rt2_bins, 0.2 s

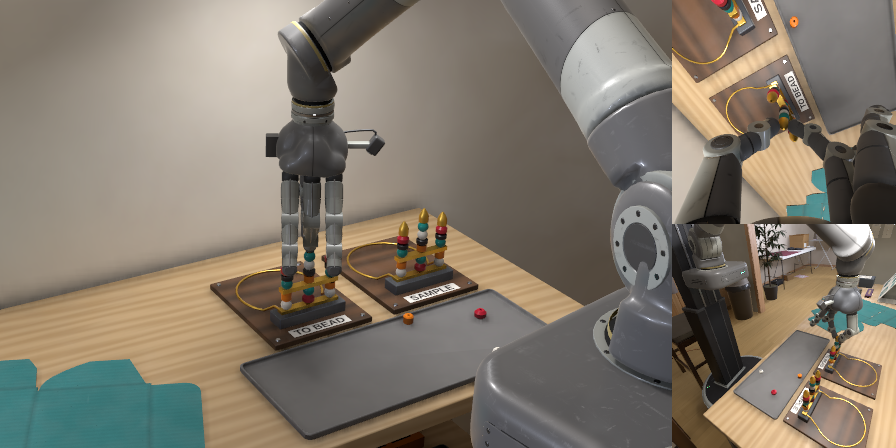R 716 -123 150, 0 0 -100, -79 61 0, 10, tips 0 -18 176, 30 111 168, 0 15 178, -30 111 168. Camera -307 724 782, 68 -60 -42, -65 -76 3

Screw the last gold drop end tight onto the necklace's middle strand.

0 128 128 127 128 128 128 255 128 128 128 128 128 128 128 128 128 128 128 128
